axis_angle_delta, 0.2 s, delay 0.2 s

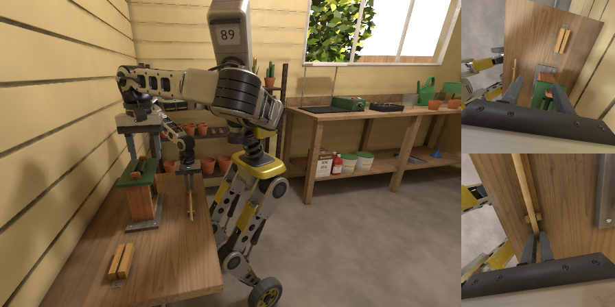R 249 -65 26, 0 0 -100, 95 -30 0, 9. L 432 150 291, 0 0 -100, 95 -31 0, 56. Base. Camera 493 750 514, -46 -81 -37, -87 49 -1

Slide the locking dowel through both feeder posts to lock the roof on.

right position: 0.2 -0.8 3.8; rotation: 0.68 -0.64 -0.34 0.1; gripper: 0.0
left position: 0.0 0.0 0.0; rotation: 0.89 0.09 0.45 0.1
base: 0.0 0.0 0.0
